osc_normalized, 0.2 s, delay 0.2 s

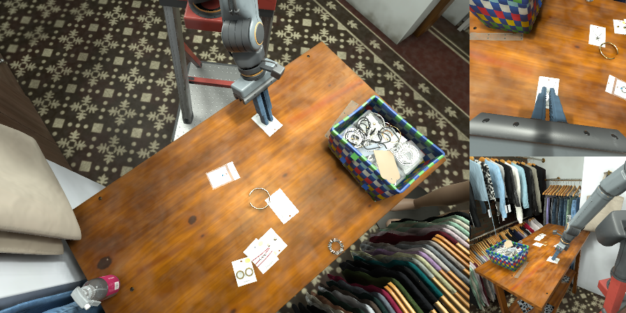R 435 226 20, 29 33 -90, 75 -66 0, 8. Camera 812 177 768, -31 -4 -95, -13 99 0

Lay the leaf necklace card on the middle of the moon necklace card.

[0.000, 0.000, 0.000, 0.000, 0.000, 0.000, 0.64]
